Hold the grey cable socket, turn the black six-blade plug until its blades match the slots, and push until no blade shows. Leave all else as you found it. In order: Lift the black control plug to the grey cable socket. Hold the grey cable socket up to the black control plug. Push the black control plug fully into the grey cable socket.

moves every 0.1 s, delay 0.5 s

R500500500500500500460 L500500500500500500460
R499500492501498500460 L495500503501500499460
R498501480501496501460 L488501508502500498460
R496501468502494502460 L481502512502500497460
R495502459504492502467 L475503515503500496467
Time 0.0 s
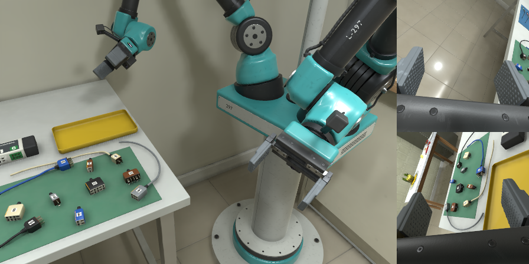C536 R431596472454520414439564547094 L536593346433532433426474562094

R494502454505491502500 L471504519504501495500
R494503451505492502500 L467504521505501494500
R494503451505493503500 L466505522505500494500
R493504451505493503500 L465506522505500493500
R493504451506494503500 L466506522506501493500
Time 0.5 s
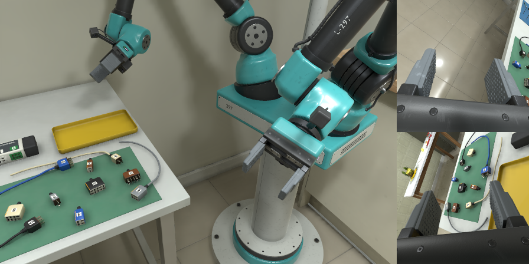C536 R430596462460522411435562545061 L530593350435536434424475561062

R492504450506494503500 L465507522507501493500
R492505451506495504500 L466508522507501493500
R492506451507496505500 L465509522506501492500
R492507451507497505500 L466510521507500491500
R491507453507498505500 L467511521507500491500
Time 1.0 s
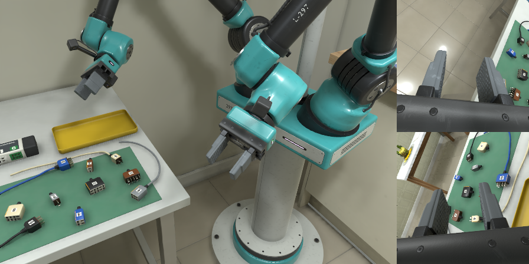C536 R426598435472529408426554540041 L511596362440550438422479559042

R491508454508500505500 L468513521508501491500
R491509457508502506500 L468515521509501491500
R491510458508503506500 L469517519509501490500
R490511459508504506500 L471519518509501489500
R490513460507505506500 L475521515510501489500
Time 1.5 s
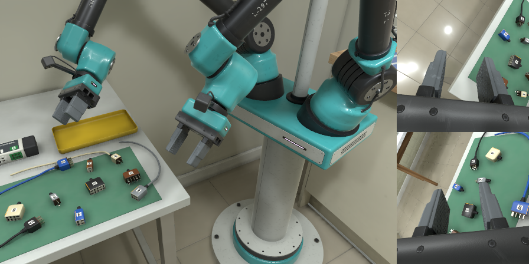C536 R421602405477539411418541540041 L491601375449567446419484556042

R490515461507505506500 L479522512510501489500
R490518461508504506500 L483524510509501489500
R489520464509505505500 L488524508509501489500
R488523468510506504500 L492524505509501490500
R489524475511507503500 L496520502507500492500
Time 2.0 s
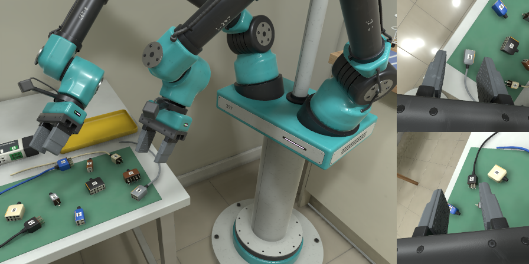C536 R417607384468548418417527548041 L475610385462582458417490555042

R490523482512507502500 L497517501506500493500
R492519492513507501500 L500513500505500494500
R495513497510505500500 L500509500
L500503500501500499500
R499500500501501500500
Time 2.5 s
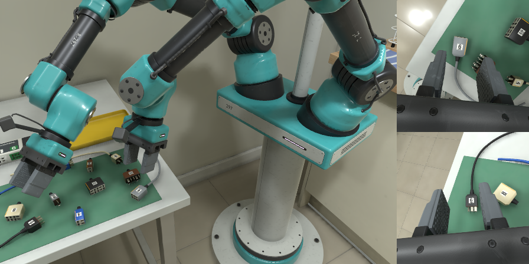C536 R412618364457557430420511559041 L468622390479594473417497555042

hold
hold
R499505499 L501505499
R497513497 L501514496
R497520496500501500500 L500520496
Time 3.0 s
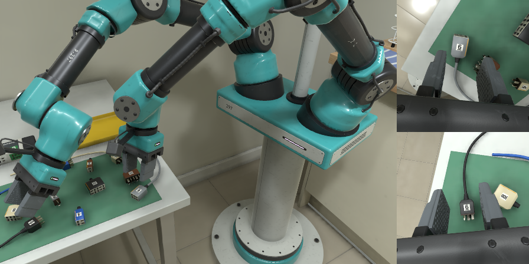C536 R410625361451567444425500566041 L467627390486597479417500555042

R498521497 L500522497
R499518499 L500520499
R499515500 L500515499
R500511500 L500511500
R501509500 L500508500
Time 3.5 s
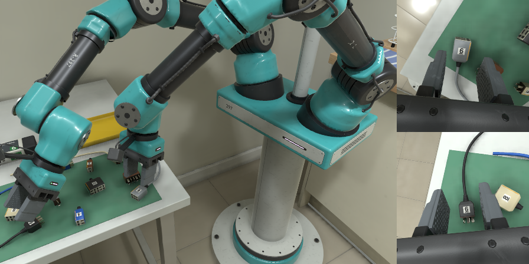C536 R409630359450567445426500567041 L467632389486597479417500555042

R500504500 L500504500
L500502500
R500500500
hold
R500500500500500500460 L500499500500500500460
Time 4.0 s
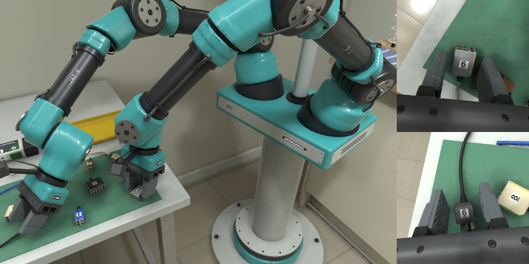C536 R408637359450567445426500567041 L467640388486597479417500555042

R500500500500500500460 L500500500500500500460
R500500500500500500463 L500500500500500500460
hold
hold
hold
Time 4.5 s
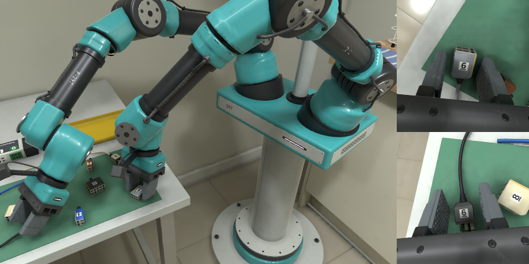C536 R408638359450567445426500567037 L467640388486597479417500555041

hold
R500493500497501499500 L499492499499500501500
R501481499491502497500 L499480499498500503500
R502470500487502495500 L498470499497500507500
R503463501486502495500 L496464498496499512500
R504462502486501495500 L494464497497499515500
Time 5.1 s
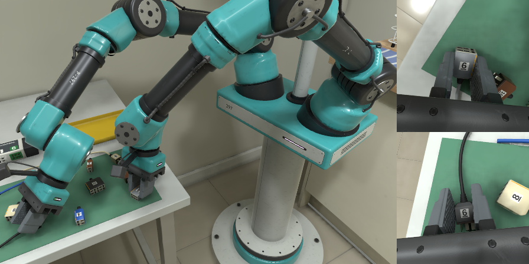C536 R408638359450567445426500567024 L467640388486597479417500555024

R505467502487501494500 L494470497498499517500
R504472504488501493500 L494475497499499518500
R505474504488500493500 L494477497501500518500
R507477505488500492500 L493479497504501518500
R508477505488500491500 L493480498507502517500
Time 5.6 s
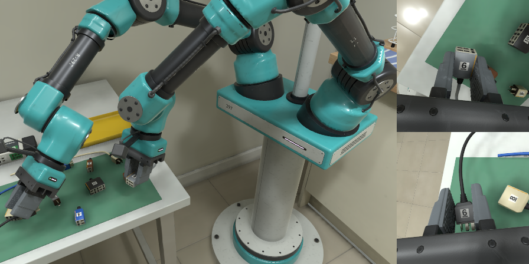C536 R409623359452558434429518568024 L466626387473592474417491555024

R507479505488499491500 L493480498509502516500
R508482506489499490500 L493480498510502515500
R509482506490499489500 L492480497510503515500
R509484506491498489500 L491481496511504514500
R509485506491498489500 L490482496512505513500
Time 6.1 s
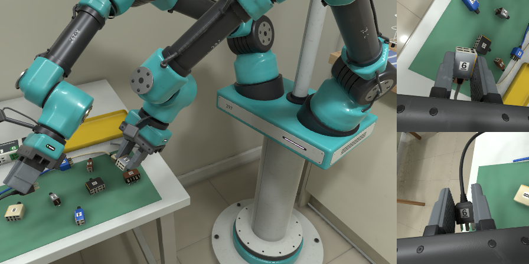C536 R413609361459548422434543561024 L462613386443579476425462554024

R509487506491498489500 L491482497513506512500
R508488506491497489500 L491483497513506510500
R509489506492497488500 L490484496514507510500
R508490505492498488500 L490487497514508510500
R508490504490499488500 L491488496513507510500
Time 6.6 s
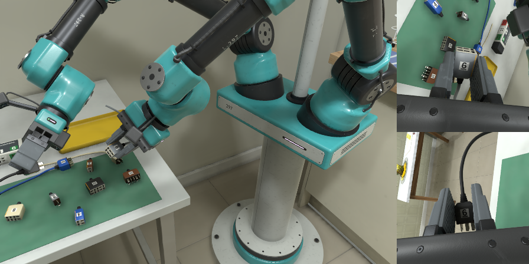C536 R417599365470538413443566549024 L458602384423563494442434548024

R508492504489499487500 L490489497514508510500
R507493505489499487500 L490490498514508510500
R507494504489500486500 L490492498513508510500
R507494503489500487500 L491493498513509510500
R506495502489500487500 L491493498513510510500
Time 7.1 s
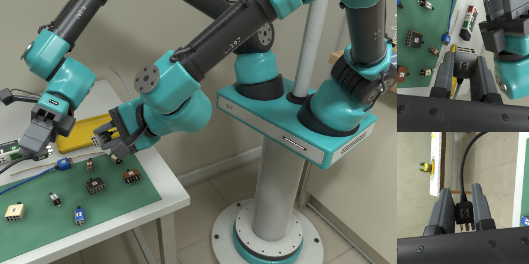C536 R422592368481528406461586533024 L452593382412543521465412533024

R504496501489500488500 L492494499512510510500
R504498501491500490500 L493496499510508509500
R503499500493500493500 L495498500508506507500
R502498500494500494500 L497498501506505505500
R502499499496500495500 L497499500504504504500
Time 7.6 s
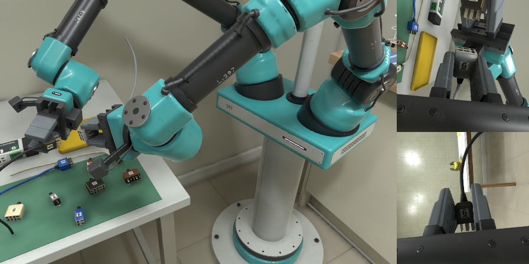C536 R426588370487512402485598514024 L447589382412518544486402514024

R501500499497501497500 L498499500502503503500
R500500500
hold
hold
hold
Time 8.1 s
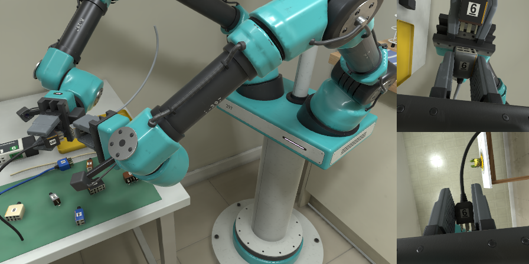C536 R428587370488501401498600502024 L445587382416502555498400501024

hold
hold
hold
R504499502500499500500
R507499504
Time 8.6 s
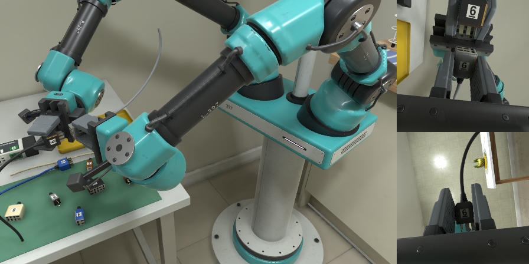C536 R428587370487500401500600500024 L444587382417500556500400500024

R507498505
R505499504
hold
hold
R500500500
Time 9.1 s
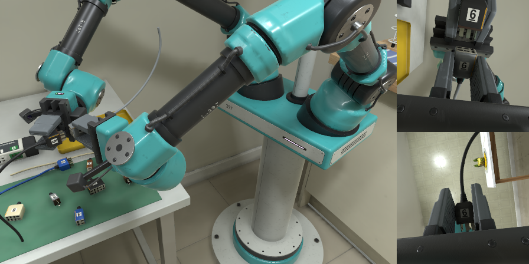C536 R429587371487500401500600500024 L445587382417500556500400500024

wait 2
R501500501
R502500502
R502500502
R502500502
R503500503
R504500503
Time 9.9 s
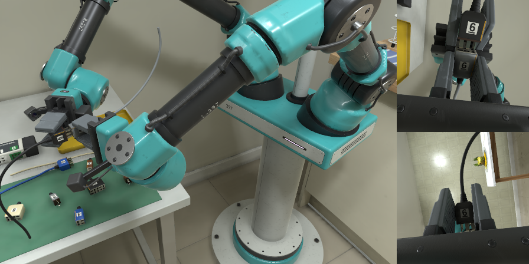C536 R431587372488500401500600500024 L444587382417500556500400500024

R504500504
R505500504
R506500505
R507500506
R508500506
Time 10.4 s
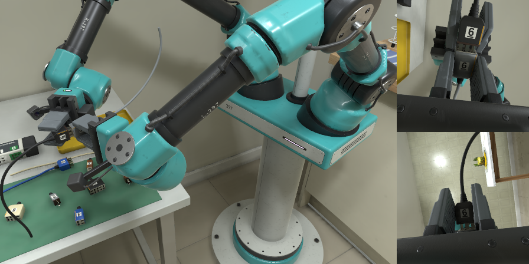C536 R432587373487500401500600500024 L445587382418500557500400500024

R508500506
R507500505
R506500505
hold
hold
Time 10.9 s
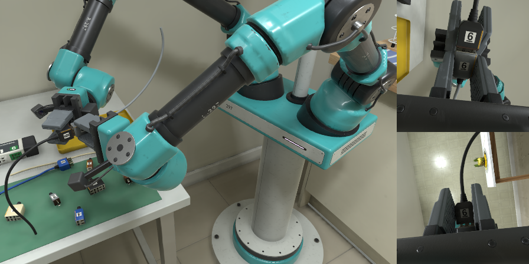C536 R433587375486500401500600500024 L445587382418500557500400500025

hold
hold
R502500500
R499500498
R497501497 L497501498
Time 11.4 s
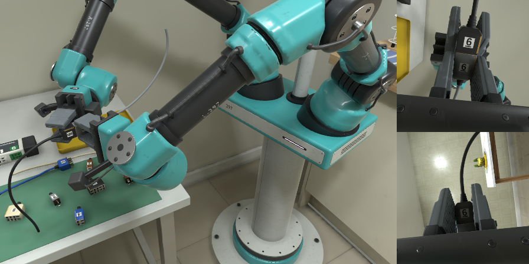C536 R434587376486500401500600500024 L445587382418500557501400500025

R496500497
R498500498
R500500500
hold
hold
hold
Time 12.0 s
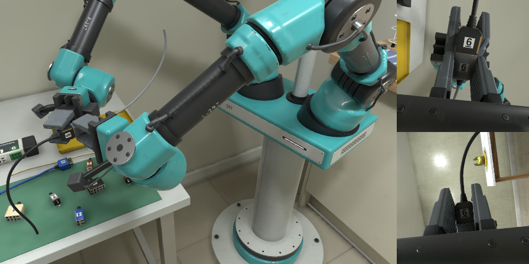C536 R433587375487500401500600500024 L445587382417500556500400500024

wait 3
R502499502
R504499504
R506500505
R508500506
R508500505
R507500505
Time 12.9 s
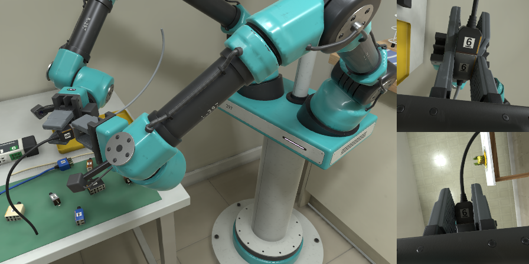C536 R433587375488500401500600500024 L444587381417500556500400500024

R506500504
R505500503
R503500501
R501500499
R500500499
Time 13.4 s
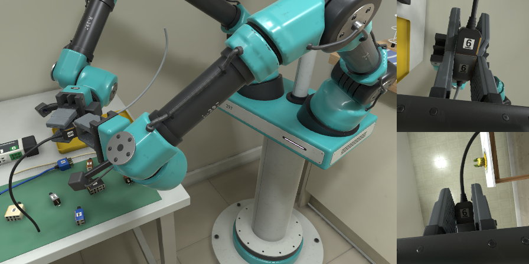C536 R434587376486500401500600500024 L445587382418500558501400500025

R500500499
R500500500
hold
hold
R501500500500499500524
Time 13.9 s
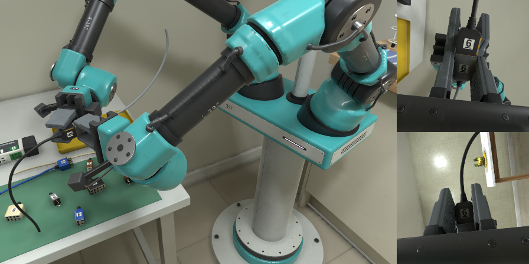C536 R434587375486500401500600500024 L445587382418500557501400500024

hold
hold
hold
hold
hold
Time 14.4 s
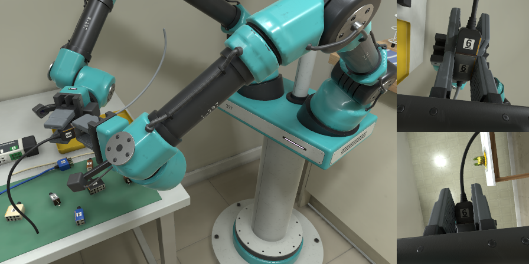C536 R434587375487500401500600500024 L445587382417500556500400500024

R501500506
R502500515
R502499526
R501498536
R500498542 L497500497498501499500
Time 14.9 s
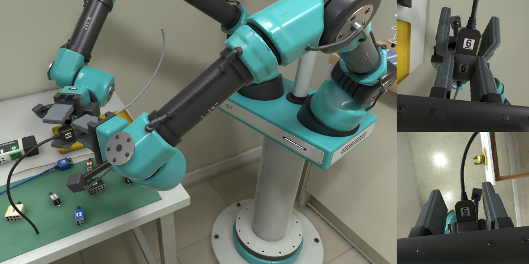C536 R434587375488500401500600500048 L444587382417500556500400500024

R499497545 L490501493495502499500
R497495546 L484502489491504498500
R494494547 L480503485487505497500
R491494543 L479504483484505496500
R490494538 L479505483483505496500
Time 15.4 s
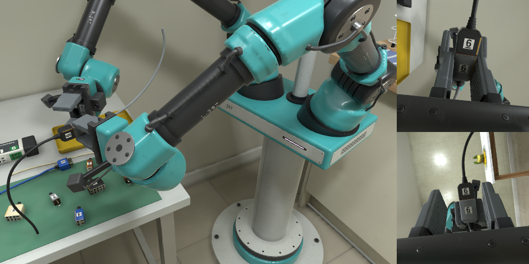C536 R434586388488500401500600500048 L444587381418500557500400501024

R491494531 L480506484483506495500
R492495523 L482506485483505495500
R495497514 L483507486483505495500
R497498506 L484509486483505495500
R499500501 L486510488483506495500
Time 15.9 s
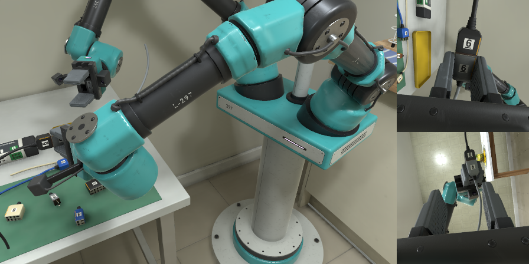C536 R431584413488500401500600500048 L435589374423518562496403523024

L488510489483506495500
L489512490484505495500
L490513491484505495500
L491514492483506494500
L492515492483506494500
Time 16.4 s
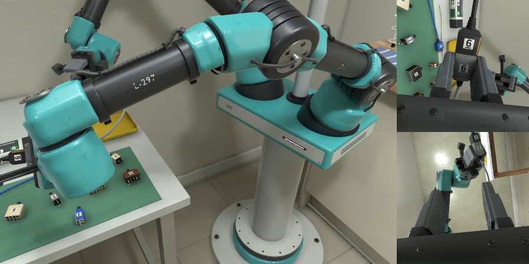C536 R428582421488500401500600500048 L426593366433544559491415553024

L494517493484505494500
L495518494484505494500
L495519495483505494500
L496520495483506494500
L497521496484506494500
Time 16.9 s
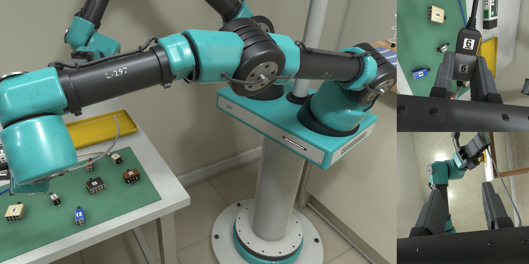C536 R428582421488500401500600500048 L421600360445568549490437577024

L498523496484506494500
L499524496483506494500
L499525496483506493500
L499529497485505493500
L500537497486504494500
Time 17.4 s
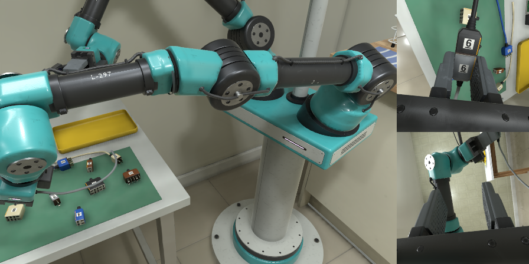C536 R428582421488500401500600500048 L418610357458586530493464593024

L500536497490503496500
L500530499495502498500
L500524500
L501516500
L500512500
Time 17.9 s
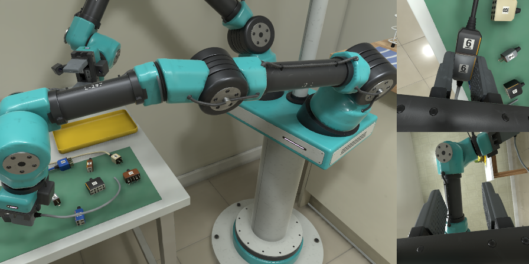C536 R428582421488500401500600500048 L418624355471596507500493600024

L500510500
L500508501
L500503500
hold
hold
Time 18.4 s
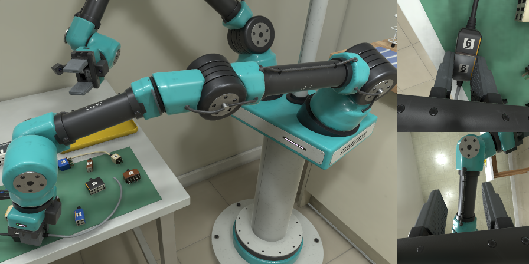C536 R428582421488500401500600500048 L418638354474597500503500600024

L500502500500500499519
hold
hold
L500499500
hold
hold
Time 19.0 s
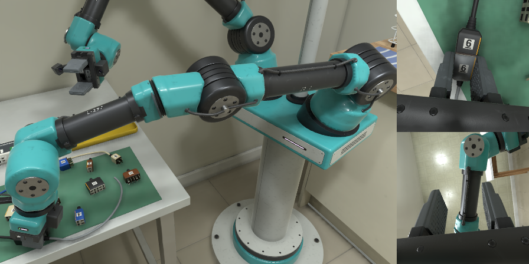C536 R428582421488500401500600500048 L418640354474596501503500600024

L500495500
L500488500
L501478500
L502470500
L503461500
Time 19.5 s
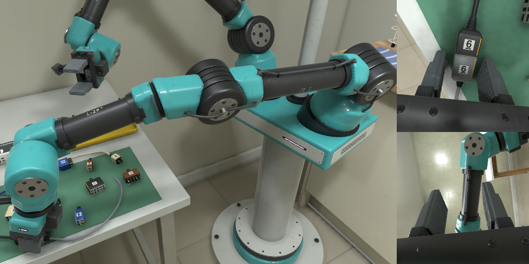C536 R428582421488500401500600500048 L418640354474597501503500600043

L503454500
L504451500
L505456500
L505464500
L503473500
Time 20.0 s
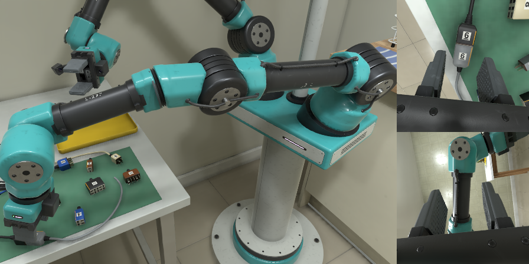C536 R428582421488500401500600500048 L419627354474597501503500600043

L502482500
L501492500
hold
hold
hold
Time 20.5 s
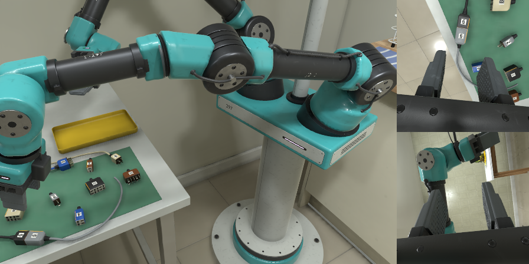C536 R428582421488500401500600500048 L421607354474597501503500600043

hold
hold
hold
hold
hold
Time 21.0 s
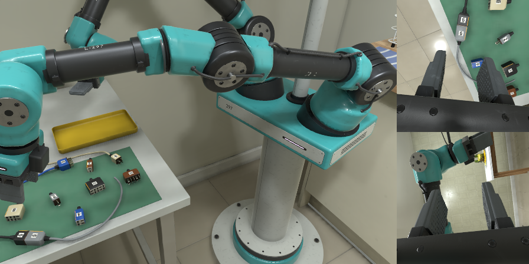C536 R428582421488500401500600500048 L421603354474597501503500600043

hold
hold
hold
hold
hold
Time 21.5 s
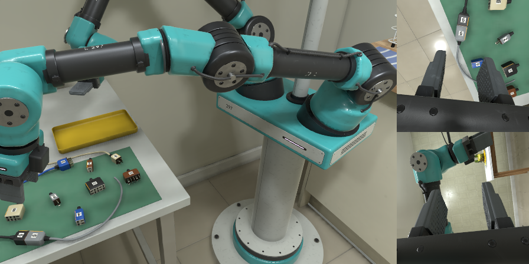C536 R428582421488500401500600500048 L421603354474597501503500600043

done
